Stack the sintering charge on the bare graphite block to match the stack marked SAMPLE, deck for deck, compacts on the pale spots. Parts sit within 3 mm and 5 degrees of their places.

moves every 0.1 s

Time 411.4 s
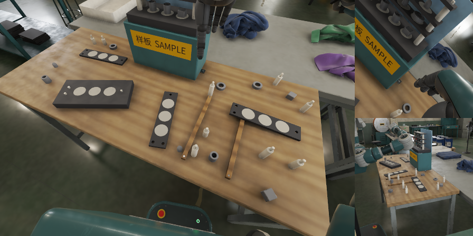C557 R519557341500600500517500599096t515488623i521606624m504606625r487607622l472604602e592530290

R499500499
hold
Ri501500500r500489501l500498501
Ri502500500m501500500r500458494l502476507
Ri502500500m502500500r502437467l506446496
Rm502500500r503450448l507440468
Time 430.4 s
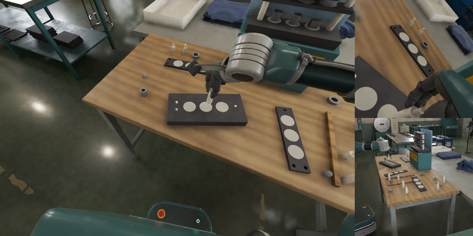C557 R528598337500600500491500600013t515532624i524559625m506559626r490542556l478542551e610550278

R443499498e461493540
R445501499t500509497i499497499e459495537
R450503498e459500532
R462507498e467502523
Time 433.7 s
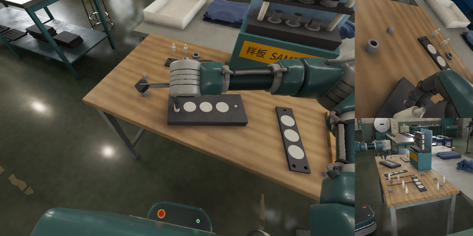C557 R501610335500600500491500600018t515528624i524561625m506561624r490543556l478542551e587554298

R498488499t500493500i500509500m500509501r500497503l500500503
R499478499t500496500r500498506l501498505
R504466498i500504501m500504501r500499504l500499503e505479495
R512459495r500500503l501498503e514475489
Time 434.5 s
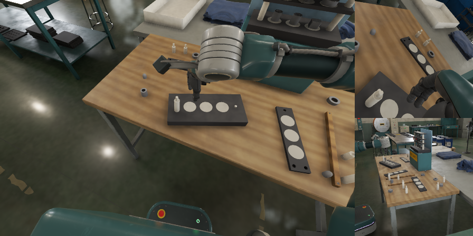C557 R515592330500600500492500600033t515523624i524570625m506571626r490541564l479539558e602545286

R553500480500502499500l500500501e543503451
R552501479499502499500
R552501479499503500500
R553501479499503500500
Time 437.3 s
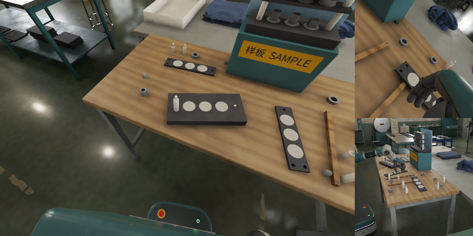C557 R678595275500600500517500598033t515523624i524570625m507571625r490541566l479539560e621562191

R535510487
R521513492
R509509496
hold
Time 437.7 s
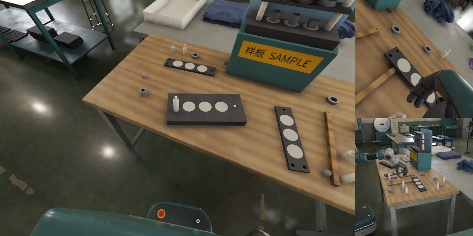C557 R689600271500600500518500598033t515523624i524570625m507571625r490541566l479539560e623561195

hold
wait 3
R498499500
hold
hold
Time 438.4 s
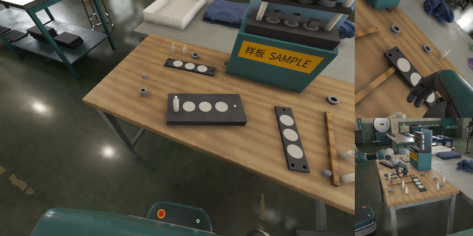C557 R689600271500600500518500598033t515523624i524570625m507571625r490541566l479539560e623561195

hold
R501510502
R504521503
R503530503
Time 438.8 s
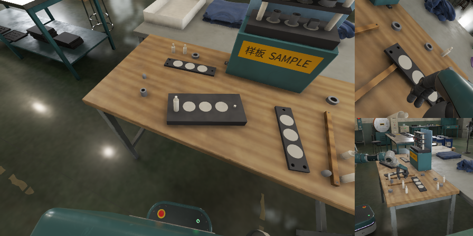C557 R690605272500600500518500598033t515523624i524570625m507571625r490541566l479539560e623561196

R500532501500499500500
R498527499
R498519499
R498510500
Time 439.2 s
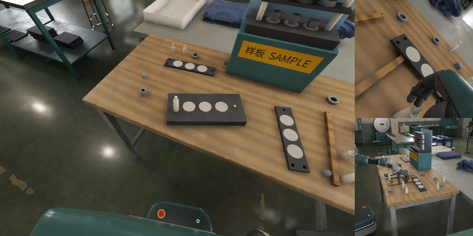C557 R690615272500600500517500599033t515523624i524570625m507571625r490541566l479539560e624561197

hold
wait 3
Rt500503500i500498500m500497500
Rt500505500i500496500m500495500
Rt500505500i500496500m500494500
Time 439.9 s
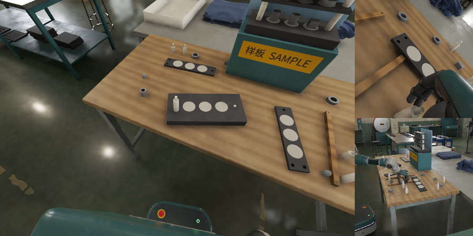C557 R690616272500600500517500599029t515525624i524569625m507568626r490541566l479539560e624561197

Rt500505500i500496500m500494500
Rt500504500i500496500m500494500
Rt500504500i500496500m500494500
Rt500504500i500496500m500494500
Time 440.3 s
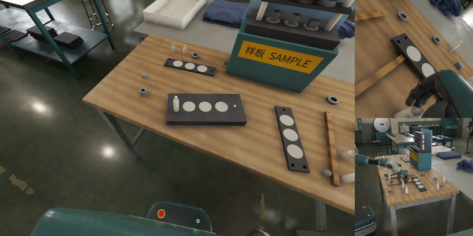C557 R690616272500600500517500599018t515530625i524563625m507561626r490541566l479539560e624561197

Rt500499500i500495500m500499499
Ri500495500
Ri500495500
Rt500501500i500495500
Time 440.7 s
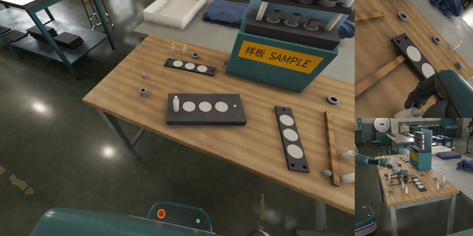C557 R690616272500600500517500599016t515528625i524558626m507561625r490541566l479539560e624561197

Rt500505499i500499500m499499500
Rt501510498i499498499m499497499r500500498l500501499
Rt501509498r500500497l501500497
R498498499i499496498l501500497
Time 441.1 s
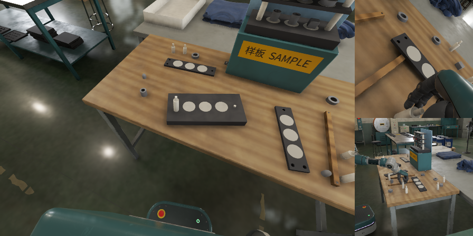C557 R690616272500600500517500599013t515531624i524558626m506560625r490541564l479539558e624561197

R498490500t501508498i499495498m500496498r500500497l501500497
R494481502t501509497i499494498m500495498r500500497l501500497
R482475509i499495498
R469474516500498500500t501510497i499494498r500500497l500500498
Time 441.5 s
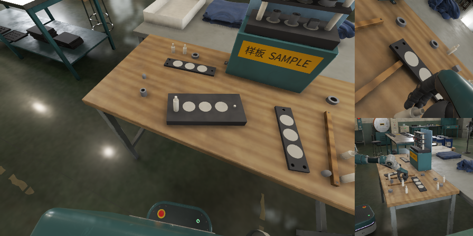C557 R687610274500600500517500599013t515531624i524558625m506560625r490540561l480539555e623561195

R458477523500496500500l500500498e497504493
R453482526500494500500t501511497i499494498m500494498r500501497l500501498e498503495
R451487528500492500500t501513497i499493498e499500498
R450490527500490500500t501514496m500493497l500501499e501498502
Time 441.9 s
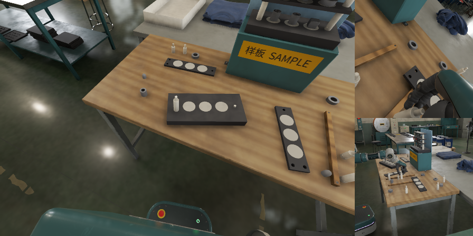C557 R669603284501600500509500600012t515531624i524557625m506560625r490541558l479540552e622561192

R450491527500489500500t501512497m500494498r499501498l500501499e502499505
R450492527500489501500t501513496i498493497m500493497
R450492527500489501500t501512497m500494498r500501499l500501499
R449492527500489501500t501510498i498495498m499495498r500502499
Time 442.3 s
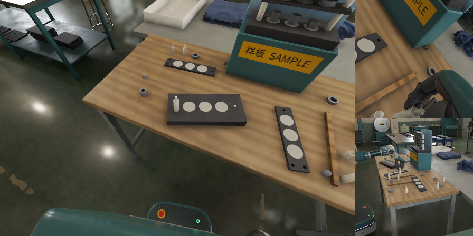C557 R649600295500600500493500600012t515531624i524557625m507560625r490542556l478541551e623561195

R449492526501488500500t502510497
R449493525500488500500
R449493524500489500500
R448492524500489501500
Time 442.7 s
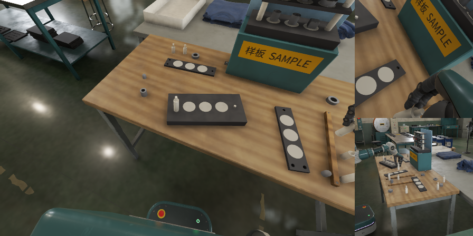C557 R627597306501600500477500597013t515531624i523558625m506560625r490543556l478541551e625559202

R447492523501488501500
R447492523501488500500
R448492522500489500500t500510498
R447492521500489500500
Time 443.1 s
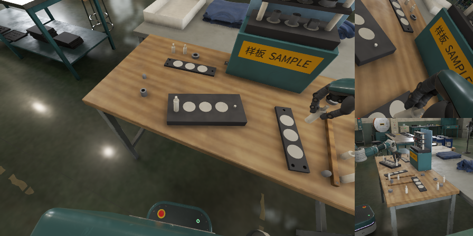C557 R606594316500600500461500592013t515531624i523557625m506560625r490543556l478541551e628556213

R447492520500488500500
R446492519501488500500
R446492518500489501500e499491537
R446492518500489501500e497488539
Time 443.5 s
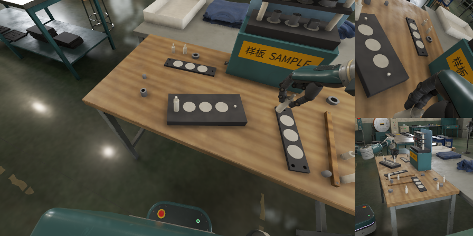C557 R586591323500600500447500585013t514531625i523557625m506560625r490543556l478541551e629554229

R446492517500489500500
R445493516501488500500
R445492514501488500500
R445492513500489500500
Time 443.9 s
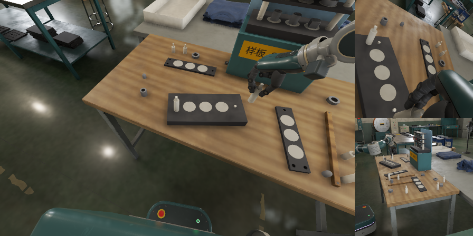C557 R561588331500600500432500574013t514531625i523557625m506560625r490543556l478541551e626549247

R445493513500489500500e484489543
R444493513500489500500e481489543
R444492512501488500500e477490543
R444493512501488501500e474492542
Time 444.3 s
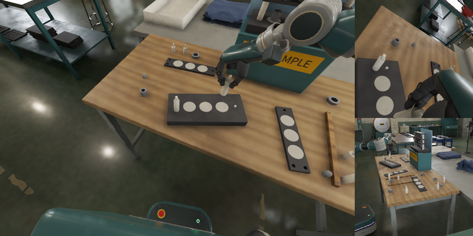C557 R538585336501600500421501562013t514531625i523557625m506560625r490543556l478541551e617544266

R444496512500489501500
R445501512500490500500
R446509512501490500500
R448517511501492500500e466504535
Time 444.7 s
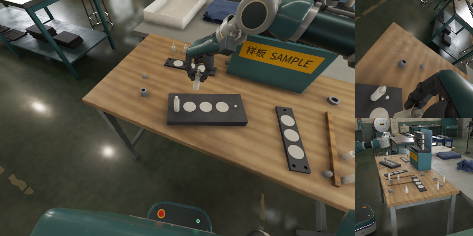C557 R518585340501600500413501550013t514531625i523557625m506560625r490543556l478541551e604543283

R457528508500494501500t501512496i499494498m500494497e471509528
R468536506500496500500t501514496i499493498m500493497
R483536503501498500500
R493528500
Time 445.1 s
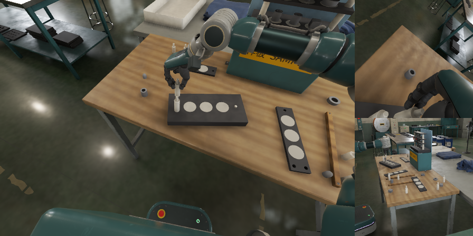C557 R501599344501600500410501543012t514532624i524557625m506559625r490543556l478541551e595548292

R498515498
Rt501509497i499495498m500495498
R499500500
hold
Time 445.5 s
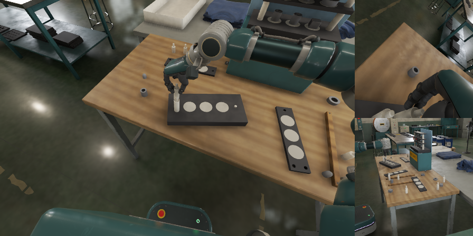C557 R501603344500600500410500543013t514531624i524557625m506559625r490543556l478541551e594550293

R499501500
R499506500
R499512500
R499513500
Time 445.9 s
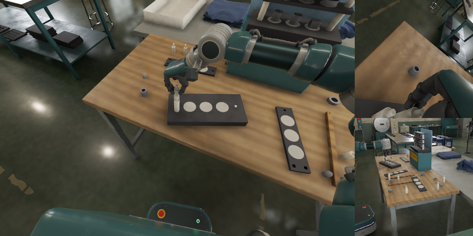C557 R501605344500600500410500543013t514531624i524557625m506559625r490543556l478541551e594551293

R499510499
R499508499
R499507499
R499504499
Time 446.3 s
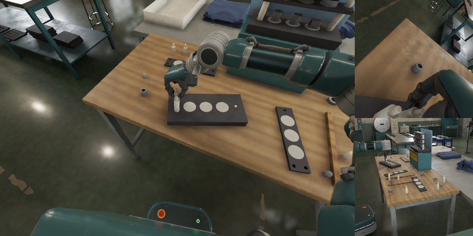C557 R501609344500600501410500543012t514531624i524557625m506559625r490543556l478541551e594554293

hold
Rt501512497i499494498m500494498
Rt501514496m500494497
Rt501511497i499495498m500495498
Rt500504499i499498499m500498499
R499503500t500499500i500501500m500501500
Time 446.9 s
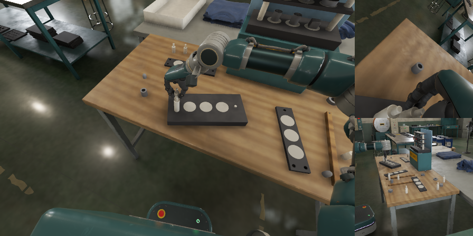C557 R501609344500600501410500543013t514531624i524557625m506559625r490543556l478541551e594554293

Rt500499500i500502500m500502500
R500501499t500498500i500502500m500502500
Rt500498500i500503500m500503500
R499496499t500495500i500508500m500506500r500499501l500499501e501496499
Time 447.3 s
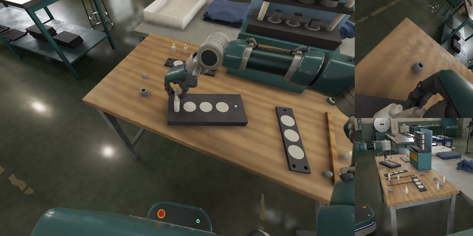C557 R501610344500600500410500543018t514528624i524559625m506562625r490543556l478541551e594554293

R498490499t500490500i500514500m500512500r500499502l501497503e501493499
R498481499t501491500i500513500m500511500r500498506l500498505e499490500
R496470501t501495500r500499504e497486501
R490464504500502500500r500499506l500500502e492484504
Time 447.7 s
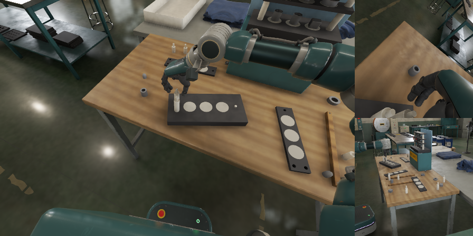C557 R501604344500600501410500543039t515519624i524573625m506573625r490541560l478539555e594549293

R477474510500508500500r500499505l501501503e480483511
R465490516500514500500r500499503e469484517
R459505519500518499500r500500502l500500503
R460512519500519500500r500500501
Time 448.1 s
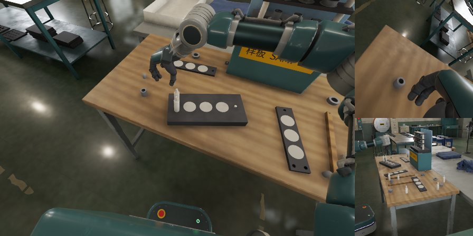C557 R489597350500600500418501557041t515518624i524575625m506574625r490540565l479540558e582543299

R461517518501519500500
R462519518501518500500l501500501
R462521517501517500500
R465522516501515500500e457506511
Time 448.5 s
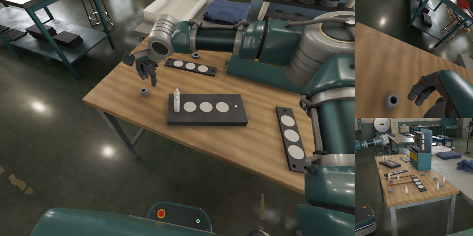C557 R473604358500600499435501576041t515518624i524575625m506574625r490540566l479539560e565544306

R475522511501510500500
R485519506
R494512502
R498504500
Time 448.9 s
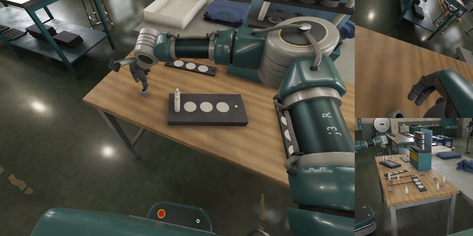C557 R466612361500600499442501582041t515519624i524575625m506574625r490540566l479539560e556547308

hold
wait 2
R500500499
R501501498
hold
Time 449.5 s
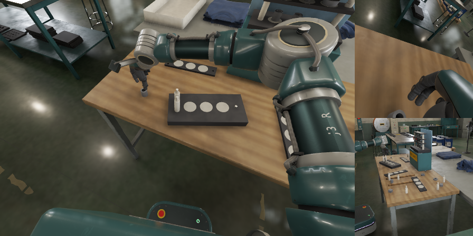C557 R466612361500600499442500582041t515519624i524575625m506574625r490540566l479539560e556547308

hold
hold
R499512498
R498524497501500499500
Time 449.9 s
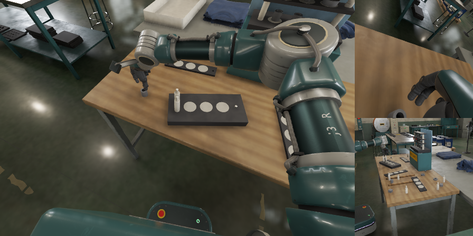C557 R466614361500600500442500582041t515519624i524575625m506574625r490540566l479539560e556548308

R499528497
R499521499
R500512499
hold
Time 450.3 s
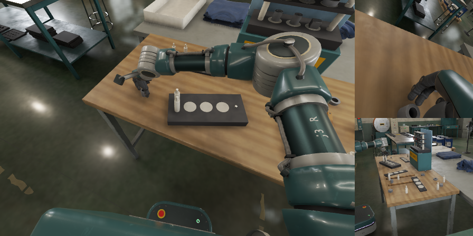C557 R466623360500600500442500582041t515519624i524575625m506574625r490540566l479539560e555553309

hold
hold
Rt500505500i500496500m500496500
hold
Rt500505500i500496500m500496500
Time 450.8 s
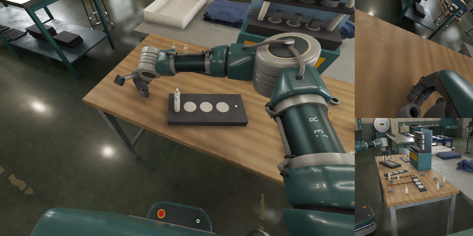C557 R466623360500600500442500582035t515522624i524572625m506572625r490540566l479539560e555553309

Rt500504500i500496500m500496500
Rt500504500i500496500m500496500
Rt500504500i500496500m500496500
Rt500504500i500496500m500496500
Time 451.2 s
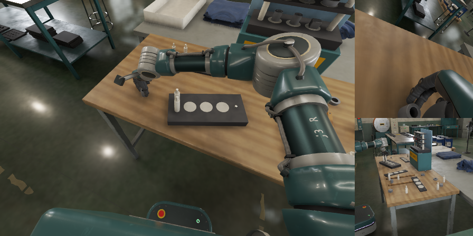C557 R466623360500600500442500582026t515527624i524567625m506567625r490540566l479539560e555553309

Rt500504500i500496500m500496500
Rt500501500i500496500m500501500
Rt500499500i500498500
Rt500507498m500497499r500500499l500500499
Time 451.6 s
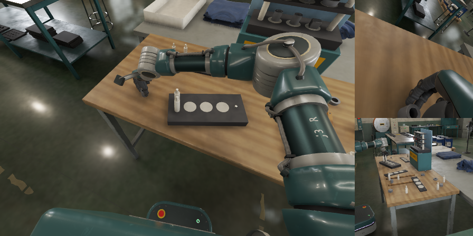C557 R466623361500600500442500582023t515527625i524564625m506567625r490540566l479539560e555553309

Rt501513497i499496499m500494499r500500497l500500497
R500496499t500509498i499498499m500496499
R500488499t500509498i499496499m500496499r500500497l501500497
R505477500500502500500t500510497i499495498m500494498r500500497e506485498
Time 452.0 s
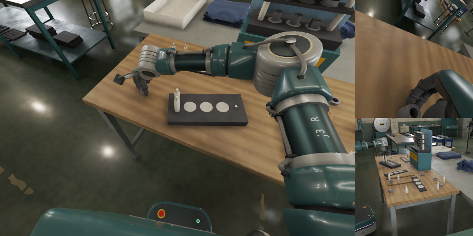C557 R466621360500600500442500582021t515530624i523564625m506566625r490540563l479539557e555552308

R515468500500504500500l501501498e514478496
R527465502500506500500t501511497r500500497l500500498e522478494
R537468502500508500500t501513496i499494498m499493497l500500498e530480491
R544473501500511500500t501515496i499493498m499492497r500501497l500500498e533482489
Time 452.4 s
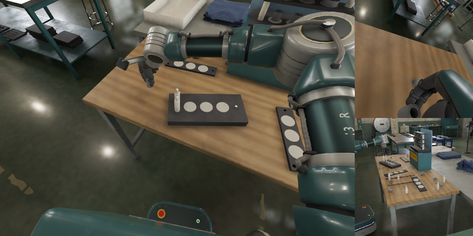C557 R476608361500600500449500586020t515530624i523564625m506565625r490540560l479540554e564543306

R547476498500512500500l500501498e536483486
R547478492500512500500t501515495r500501498e536485484
R545478485500512500500m500492497l500501499e536484481
R540477476500511500500r499501499l500501499
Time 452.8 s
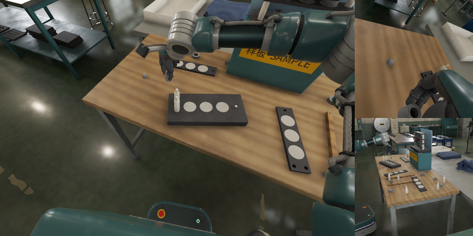C557 R496599359500600501465499594019t516530624i523564625m506565625r490541557l479541552e579536299

R535478468499511499500
R531486463499512499500
R528499461500512499500t501515496r500501499
R522517467500511499500e520501487
